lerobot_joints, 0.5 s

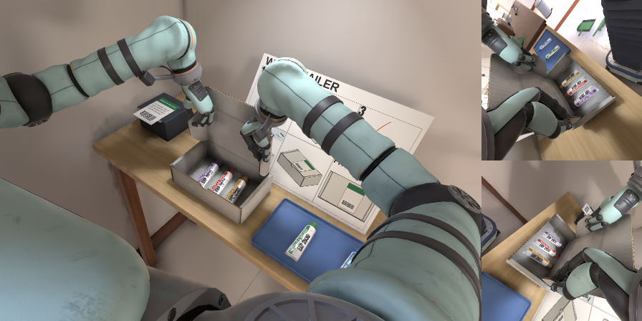R joints 63 37 -54 94 92 -97 21, 496 -83 939, 1 -37 -93, 36 87 -34, 0, tips 11 30 104, 17 40 105, 4 46 105. L joints 56 27 -34 81 95 -112 -14, 536 108 938, 17 34 -93, 2 94 35, 0, tips 12 -32 103, 17 -42 104, 5 -48 105. Torso joints 290. Base. Camera 38 -202 1384, 67 24 -70, 40 -91 7
{"right_j1.pos": 63.3, "right_j2.pos": 36.6, "right_j3.pos": -54.1, "right_j4.pos": 94.2, "right_j5.pos": 91.9, "right_j6.pos": -96.6, "right_j7.pos": 20.5, "right_grip.pos": 0, "right_thumb_x.pos": 11.2, "right_thumb_y.pos": 30.4, "right_thumb_z.pos": 103.8, "right_index_x.pos": 17.4, "right_index_y.pos": 40.0, "right_index_z.pos": 104.6, "right_middle_x.pos": 3.5, "right_middle_y.pos": 45.6, "right_middle_z.pos": 104.7, "left_j1.pos": 56.0, "left_j2.pos": 26.5, "left_j3.pos": -33.5, "left_j4.pos": 81.4, "left_j5.pos": 94.7, "left_j6.pos": -111.7, "left_j7.pos": -14.2, "left_grip.pos": 0, "left_thumb_x.pos": 11.6, "left_thumb_y.pos": -32.4, "left_thumb_z.pos": 103.4, "left_index_x.pos": 16.7, "left_index_y.pos": -42.1, "left_index_z.pos": 104.0, "left_middle_x.pos": 4.6, "left_middle_y.pos": -47.6, "left_middle_z.pos": 104.5, "t1.pos": 290.1, "forward.pos": 0.0, "left.pos": 0.0, "turn_left.pos": 0.0}

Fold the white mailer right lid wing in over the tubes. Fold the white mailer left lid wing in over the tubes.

{"right_j1.pos": 64.2, "right_j2.pos": 35.2, "right_j3.pos": -55.6, "right_j4.pos": 94.4, "right_j5.pos": 87.6, "right_j6.pos": -98.5, "right_j7.pos": 36.8, "right_grip.pos": 0, "right_thumb_x.pos": 18.1, "right_thumb_y.pos": 57.5, "right_thumb_z.pos": 90.8, "right_index_x.pos": 16.0, "right_index_y.pos": 24.5, "right_index_z.pos": 96.4, "right_middle_x.pos": 4.5, "right_middle_y.pos": 35.7, "right_middle_z.pos": 99.8, "left_j1.pos": 55.8, "left_j2.pos": 26.4, "left_j3.pos": -34.8, "left_j4.pos": 83.8, "left_j5.pos": 89.5, "left_j6.pos": -109.7, "left_j7.pos": 0.1, "left_grip.pos": 0, "left_thumb_x.pos": 16.6, "left_thumb_y.pos": -57.9, "left_thumb_z.pos": 90.3, "left_index_x.pos": 16.7, "left_index_y.pos": -28.1, "left_index_z.pos": 97.0, "left_middle_x.pos": 3.9, "left_middle_y.pos": -37.9, "left_middle_z.pos": 99.9, "t1.pos": 289.8, "forward.pos": 0.0, "left.pos": 0.0, "turn_left.pos": 0.0}
